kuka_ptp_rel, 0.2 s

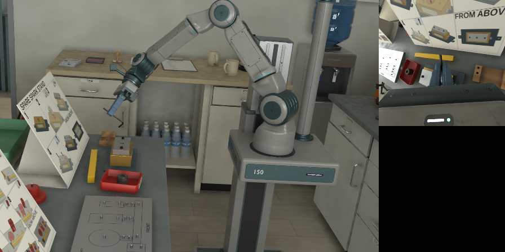R joints 126 36 20 100 51 39 -73, -12 -591 157, 52 -47 -71, -85 -33 -41, 4. Torso joints 489. Base. Camera 1677 -465 734, -94 9 -34, 6 99 9

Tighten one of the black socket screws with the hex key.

PTP_REL {A1 -1.45, A2 2.33, A3 0.88, A4 0.93, A5 8.01, A6 3.34, A7 14.28}
GRIP(0.5)
